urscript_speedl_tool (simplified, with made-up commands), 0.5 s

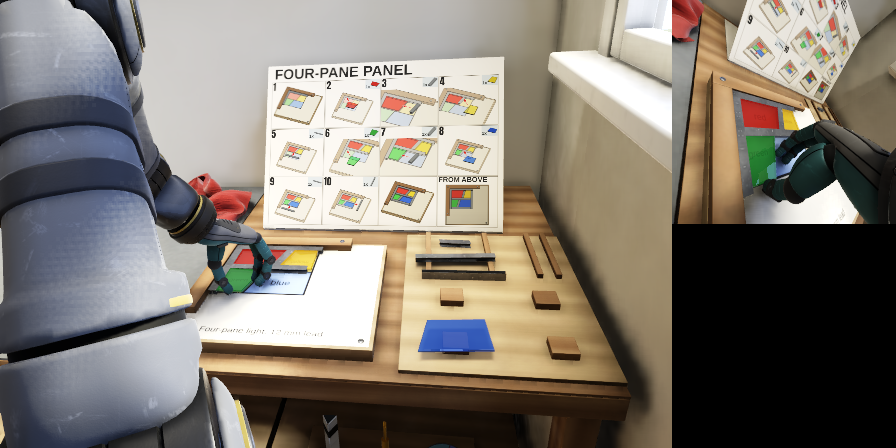R -157 379 609, 0 100 0, 86 0 51, 30, tips 12 17 104, 20 60 106, 5 60 105. Base. Camera 1269, -3 44 90, 100 7 0

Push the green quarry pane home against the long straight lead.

speedl(in_tool([-0.002, 0.003, -0.005, 0.00, 0.00, 0.00]), a=5)
rq_move(152)
set_thumb([0.002, -0.003, 0.000])
set_index([0.000, 0.005, 0.000])
set_middle([0.000, 0.006, 0.000])
set_base([0.000, 0.000, 0.000])
